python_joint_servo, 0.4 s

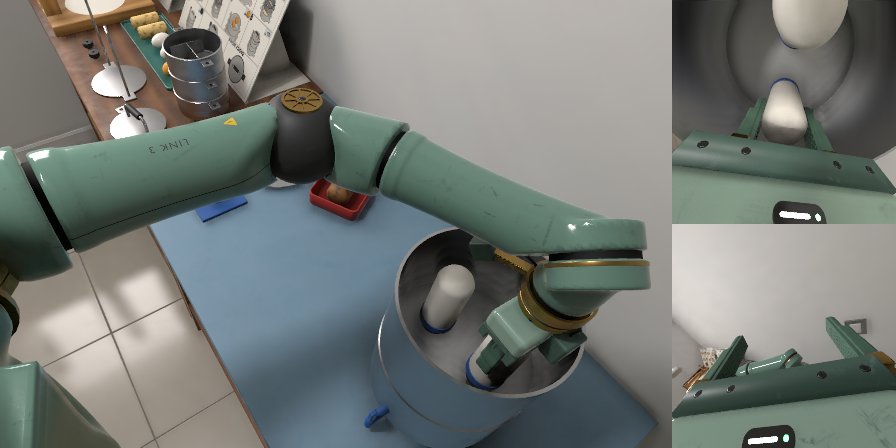R joints 101 42 -39 120 -133 77 29, 464 -93 675, 73 68 -7, 66 -73 -19, 110. L joints 92 18 -86 70 -130 111 117, 565 103 217, -1 0 -100, 98 20 -1, 48. Torso joints 344. Base. Camera 269 -25 737, 24 56 -79, 95 -32 6
right.servo_j([1.760, 0.736, -0.685, 2.092, -2.323, 1.344, 0.506])
right.gripper.move(0.110)
left.servo_j([1.613, 0.318, -1.510, 1.227, -2.272, 1.941, 2.048])
left.gripper.move(0.048)
torso.move(0.344)
base.move(0.000, 0.000, 0.000)

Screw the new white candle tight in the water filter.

right.servo_j([1.757, 0.736, -0.685, 2.091, -2.323, 1.341, 0.505])
left.servo_j([1.666, 0.317, -1.605, 1.215, -2.154, 1.860, 1.225])
left.gripper.move(0.039)
base.move(0.000, 0.000, -0.001)
